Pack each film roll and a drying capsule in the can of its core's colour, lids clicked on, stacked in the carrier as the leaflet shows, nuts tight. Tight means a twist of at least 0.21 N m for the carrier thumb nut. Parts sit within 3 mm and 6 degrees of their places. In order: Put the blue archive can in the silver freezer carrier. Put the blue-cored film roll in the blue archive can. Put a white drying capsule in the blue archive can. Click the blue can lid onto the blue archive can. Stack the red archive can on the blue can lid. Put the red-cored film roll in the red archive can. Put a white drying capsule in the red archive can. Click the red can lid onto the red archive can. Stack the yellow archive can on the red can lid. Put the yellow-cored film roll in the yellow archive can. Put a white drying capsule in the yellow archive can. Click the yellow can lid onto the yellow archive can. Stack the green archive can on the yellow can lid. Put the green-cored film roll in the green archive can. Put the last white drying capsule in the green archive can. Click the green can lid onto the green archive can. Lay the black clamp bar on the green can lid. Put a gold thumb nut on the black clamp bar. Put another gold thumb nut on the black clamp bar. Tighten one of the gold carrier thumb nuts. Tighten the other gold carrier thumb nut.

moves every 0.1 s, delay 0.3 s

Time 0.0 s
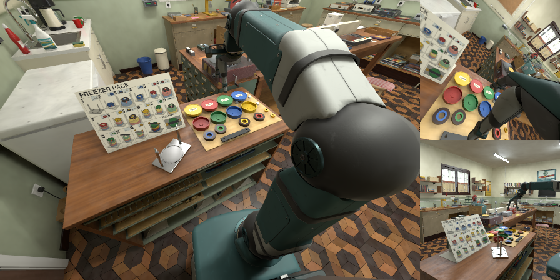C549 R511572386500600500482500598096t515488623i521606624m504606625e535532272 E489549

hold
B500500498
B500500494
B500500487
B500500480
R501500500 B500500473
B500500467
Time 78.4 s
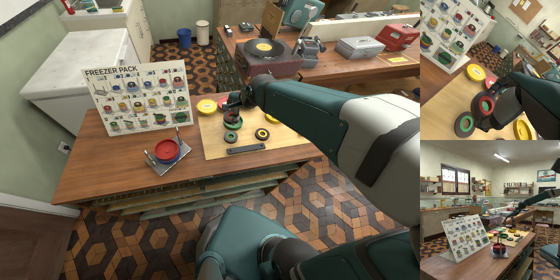C556 R519610352493600499487500599061t515509625i521585626m503585625e549530243 E530556

R447493481500488501500
R446496484500488501500
R446498485500488501500
R445500484500489501500
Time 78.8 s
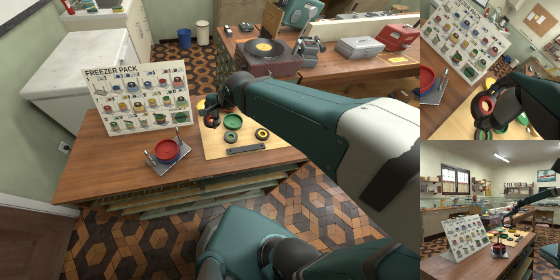C556 R498605344493600497469500595061t515509625i521585626m503585625e548530240 E530556

R446500483500489501500
R448501482500489500500
R452501481500490500500
R461500483500492501500
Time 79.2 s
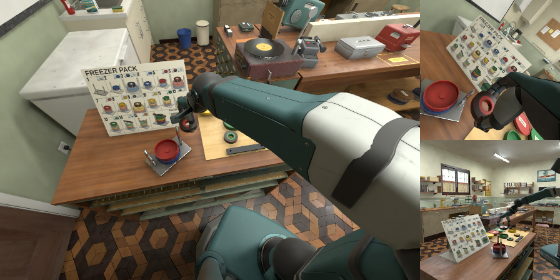C556 R476603337493600497452500588061t515509625i521585626m503585625e545530244 E530556

R472500486500495501500
R484500491
hold
R498500499500500500500
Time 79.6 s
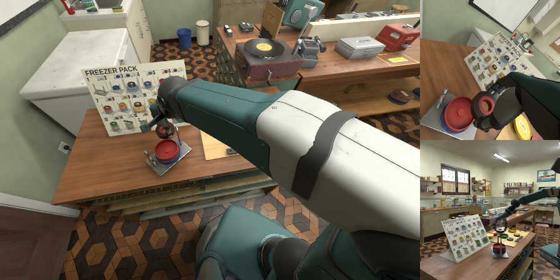C556 R457604331494600496440500580061t515509625i521585626m503585625e539531249 E530556

hold
hold
hold
hold
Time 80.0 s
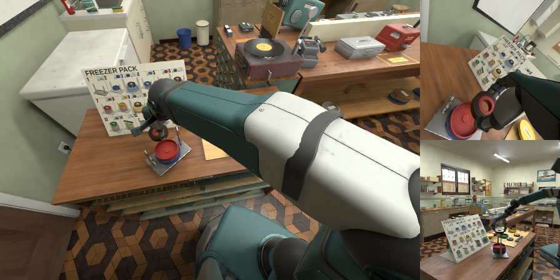C556 R452604329494600495438500578061t515509625i521585626m503585625e537532249 E530556

R500512500
R500526500
R500539500
R500546500
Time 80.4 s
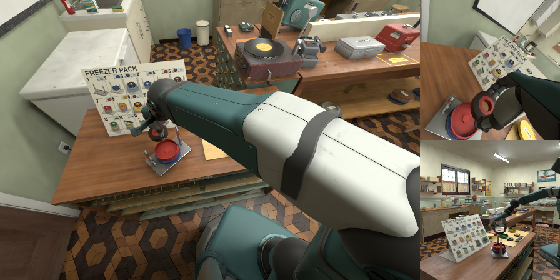C556 R452604329494600495438500578061t515509625i521585626m503585625e537532249 E530556

R500542500
R500534500
R501524499
R501516499
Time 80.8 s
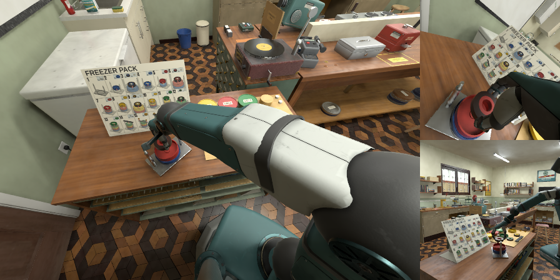C556 R452622329494600495438500578061t515509625i521585626m503585625e533533253 E530556

R501508500
R500503500
R500500500
hold
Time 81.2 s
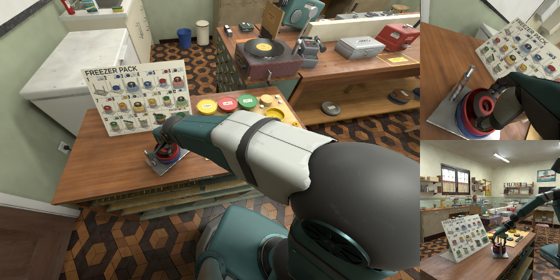C556 R452632328494600495438500578061t515509625i521585626m503585625e530535256 E530556

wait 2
Rt500506500i500497500m501498500
Rt500501500i500499500m500499500
Rt500498500i500502500m500502500
Rt500497500i500504500m500503500
Ri500503500m500503500
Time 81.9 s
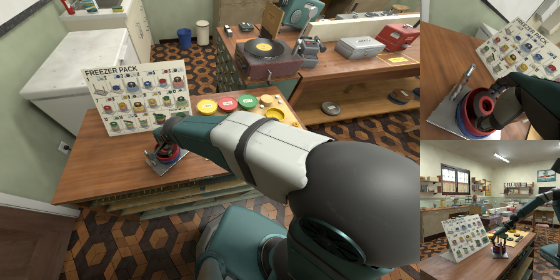C556 R452632329494600495438500578061t515509625i521585626m504585625e530535257 E530556

Rt500498500i500501500
hold
Rt500498500
hold
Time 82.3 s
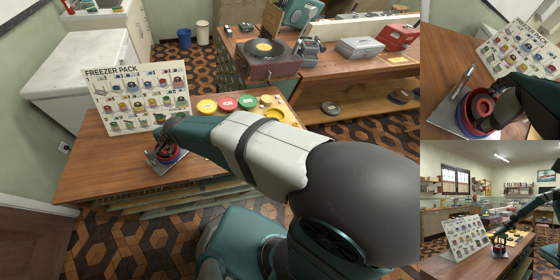C556 R452632329494600495438500578067t515507625i521589626m504588625e530535257 E530556

Rt500498500
hold
R500494500t500510500i500489500m500488500
R500482500
R500468499i500489500m500488500
R500457499t500509500i500488500m500488500
R502452503t500509500i500489500m500493500
R505453509500502500500t500510500i500494500m500495500
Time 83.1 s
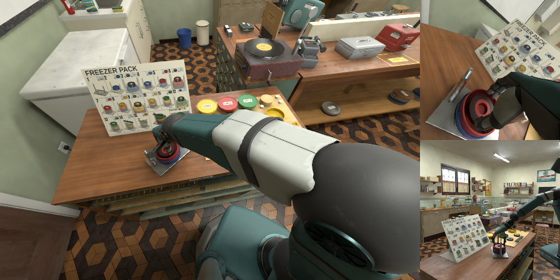C556 R452628329494600495438500578053t515512625i521580626m504580625e531534255 E530556

R511466521500505500500t500501499i500498499
R518487535500508500500t501504499i500495499m500495499
R525503544500509500500i500498500m500499500
R529507546500510500500t500507499i500496499m500499499
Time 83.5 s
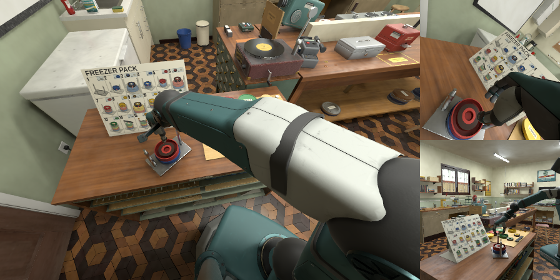C556 R453609330494600495439500579031t515523625i521568626m504570625e536532251 E530556

R532507545500510500500t500509498i499495499m500499499
R534507544501510500500t500499500i499500500m500499500
R536507543501510500500t500501500i500499500m500498500
R537507541501510500500t500496502i500504501m500500501
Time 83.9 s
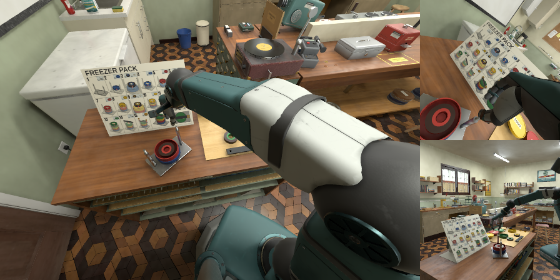C556 R463606347493600496450500587025t516527624i521565625m504567625e535534257 E530556

R539507539500509500500
R541507538500509500500t500498501i500503501
R543507536501509500500
R544507534501509500500
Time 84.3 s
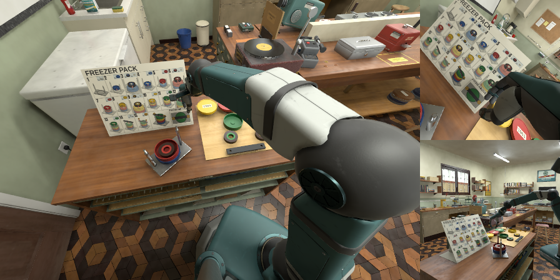C556 R477609365492600497464500593021t515529624i521564625m504566625e535537265 E530556

R545506532501509500500
R546506531500509500500
R547506529500509500500
R548507527501509500500
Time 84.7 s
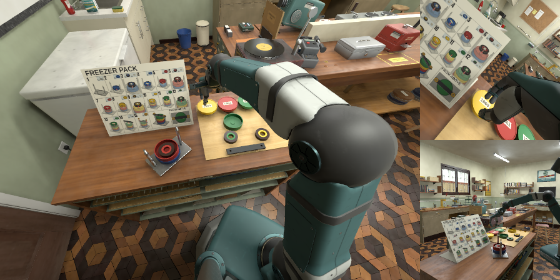C556 R495613381492600498478500597024t515527625i521567626m504566625e538540273 E530556

R550506525501509500500
R551506524500509500500
R550506522500509500500
R551506520501508500500
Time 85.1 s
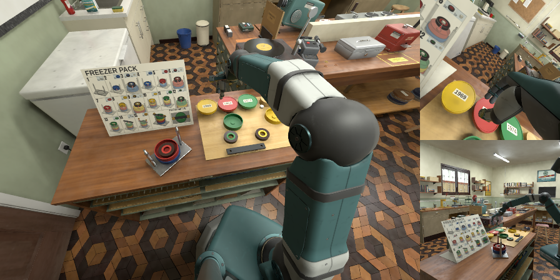C556 R515615394492600499492500600024t515527625i521567626m504566625e542543281 E530556

R552505517501508499500
R553506516500508500500
R553506515500509500500
R553506512500508500500
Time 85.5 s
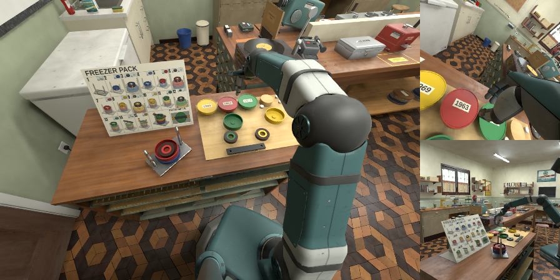C556 R536618403492600500505500600024t515527625i521567626m504566625e548548288 E530556

R553505510501508500500
R554505509501508500500
R555506507500508500500
R555506505500508500500
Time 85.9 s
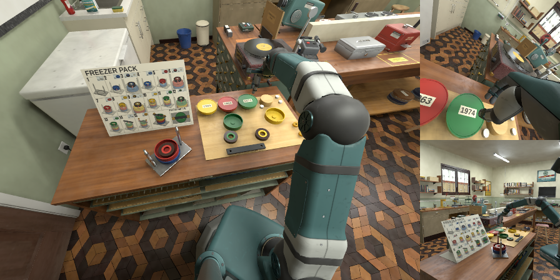C556 R559621410492600501518501598024t515527625i521567626m504566625e555553293 E530556

R554507503500508500500
R552509501501507500500
R542513500501506499500
R527517499500504500500
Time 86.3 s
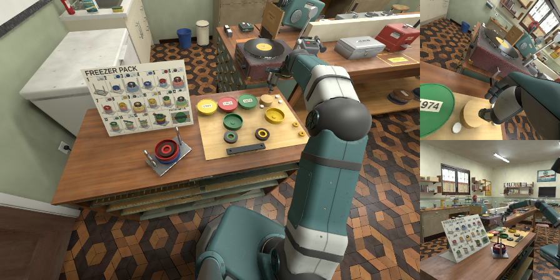C556 R582623413492600502531501595024t515527625i521567626m504566625e564558298 E530556

R514514500
R506507500
R502501499
hold
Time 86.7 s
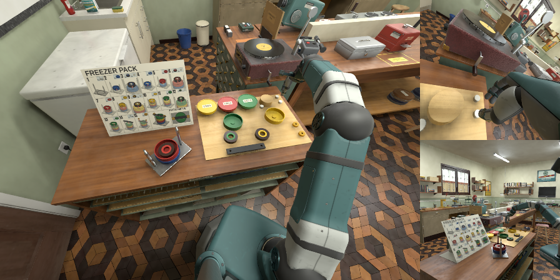C556 R600629413492600503539500592024t515527625i521567626m504566625e570563300 E530556

hold
hold
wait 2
R500508500
R500517500
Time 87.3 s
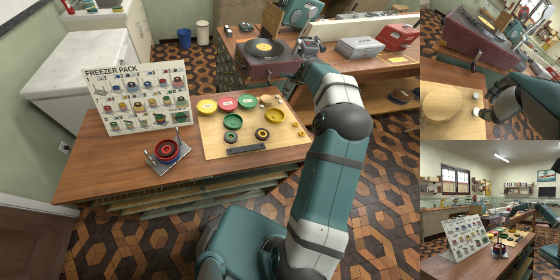C556 R601631413493600503540500592024t515527625i521567626m504566625e571564300 E530556

R500523500
R500525500
R500522500
R500517500
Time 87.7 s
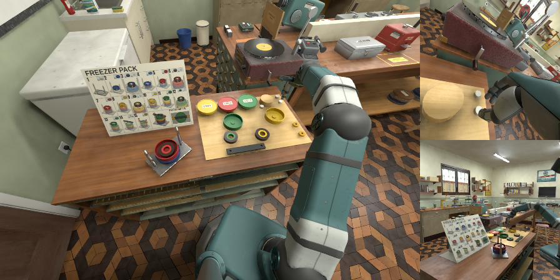C556 R601635413493600503540500592024t515527625i521567626m504566625e571565301 E530556

R500509500
hold
hold
Rt500506500i500494500m500495500
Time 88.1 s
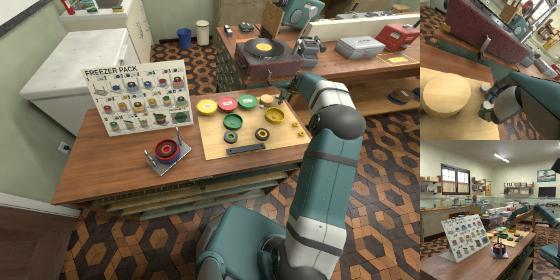C556 R601644413493600503540500592024t515527625i521567626m504566625e572567303 E530556

R501500500
Rt500506500i500494500m500495500
Ri500493500m500495500
Rt500503499i500497499m500499500
Rt500507498i500495498m501499499
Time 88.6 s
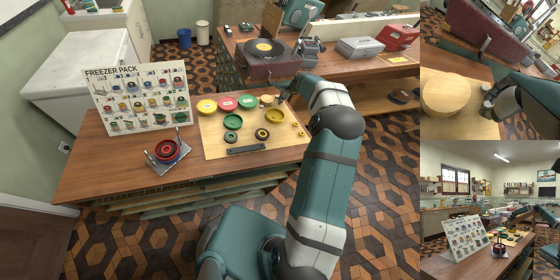C556 R601644413493600503540500592016t515531625i521562626m504562625e572567303 E530556

R500499500t501511497m501499499
R500488500t501510497i500495498m500498499
R498476500t501510497i500494498m500496498
R491468500501499500500
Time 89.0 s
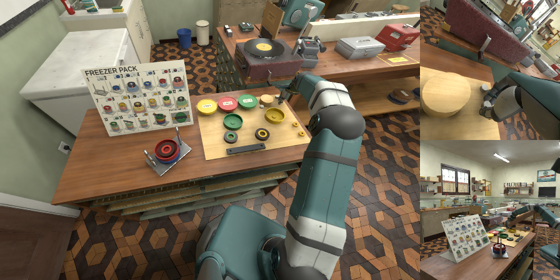C556 R601644413493600503540500592015t515531625i521561626m504562626e572568303 E530556

R482467500500497500500
R468475499500495500500
R455485499500493500500
R449491497499492500500
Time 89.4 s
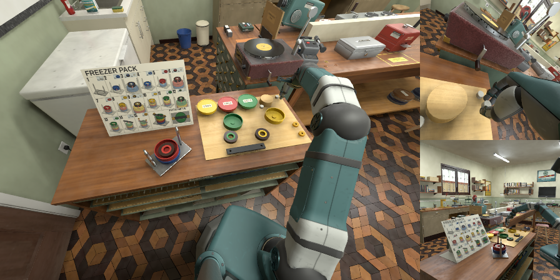C556 R599633414493600504538500592013t515533624i522561625m504562625e571564301 E530556

R447493496499492500500
R447493494500492500500
R447493492500492500500
R447493490500492500500
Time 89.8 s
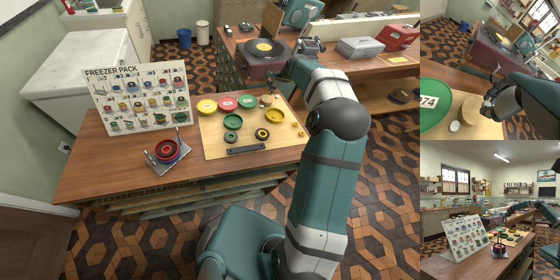C556 R579627413493600502528500596013t515533624i522561625m504562625e564558298 E530556

R447493489500492501500
R447492488500492501500
R449493486500492500500
R449493483499491500500
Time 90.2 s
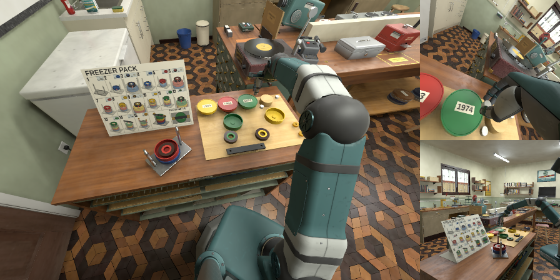C556 R557624409493600502516500599013t515533624i522561625m504562625e555553294 E530556

R449492481499491500500
R450493480500492500500
R451493479500492501500
R451492477500492500500
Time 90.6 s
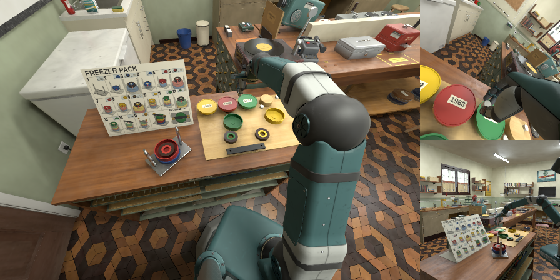C556 R535621402493600500503500600013t515533624i522561625m504562625e548548288 E530556

R452492475500491500500
R453492472499491500500
R454492471499491500500
R456492470500491500500
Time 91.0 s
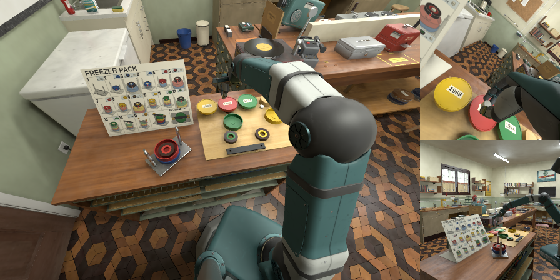C556 R514618393492600500490499600013t515533624i522561625m504562625e542544282 E530556

R457493468500491500500
R458492466499491501500
R459492465499491501500
R460492463500491500500t502509498i499493498m500496499
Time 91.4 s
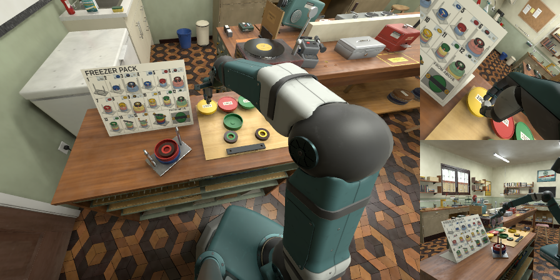C556 R495614380493600499476500597013t515533624i522561625m504562625e538540274 E530556

R462492462500491500500
R463491460500491500500
R465492459499490500500
R467492457499490500500
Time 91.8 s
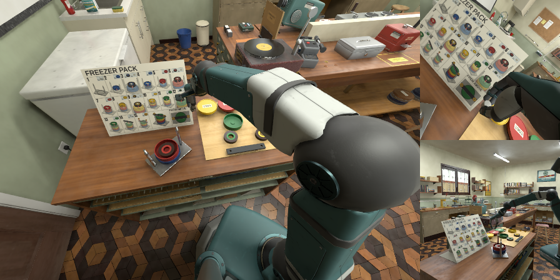C556 R478611365493600498463499593013t516533625i522560625m504561625e535537266 E530556

R468491456500490500500
R471492456499491500500
R474492457499491500500
R480493464500493500500
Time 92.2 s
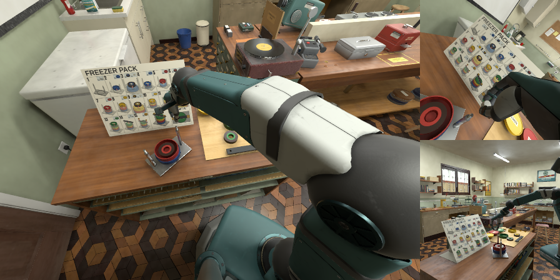C556 R463607347493600496449500586013t517532625i522560625m504561625e535534258 E530556

R486495473500495501500
R492498485499497500500
hold
R498500499
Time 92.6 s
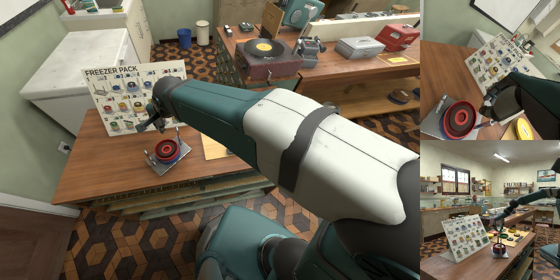C556 R454604331494600496439500579013t517532625i522560625m504561625e537532251 E530556

Rt500509497i499494498
hold
hold
hold
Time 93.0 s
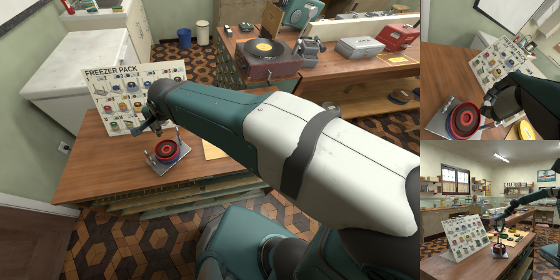C556 R452604329494600495438500578013t517532625i522560625m504561625e537532249 E530556

R500512500
R500526500
R501539500
R501546500
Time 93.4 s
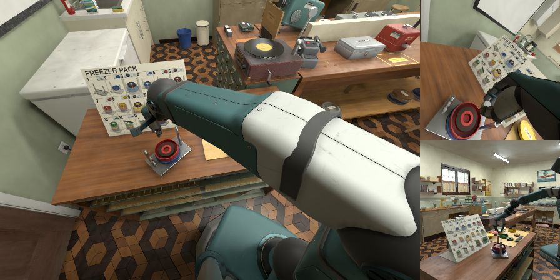C556 R452604329494600495438500578013t516532624i521560625m504561625e537532249 E530556

R501542500
R500534500
R500524500
R501516500
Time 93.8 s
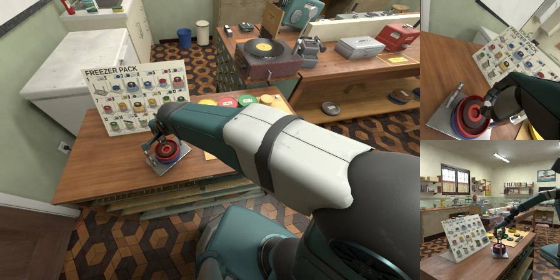C556 R452622328494600495438501578013t516532624i521560625m504561625e533533253 E530556

R501509500t499509498
hold
hold
hold
